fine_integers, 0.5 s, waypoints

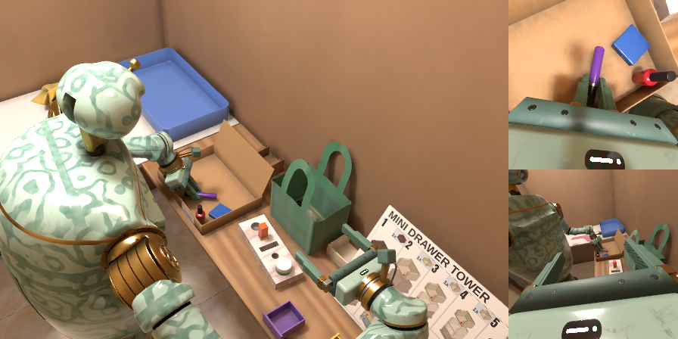R 401 -306 382, -11 99 -7, 99 11 0, 110. L 349 251 26, 40 -30 -87, -57 -82 2, 17. Base. Camera -27 -767 1180, 36 62 -70, 88 -48 2
40129,-30595,38234,-11760,-13120,-11033,11000,34942,25136,2588,27502,-8577,7274,1736,0,0,0

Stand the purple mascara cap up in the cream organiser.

40142,-30623,38225,-11762,-13122,-11032,11000,36547,19724,9009,26703,-1506,6307,1018,-2,0,0
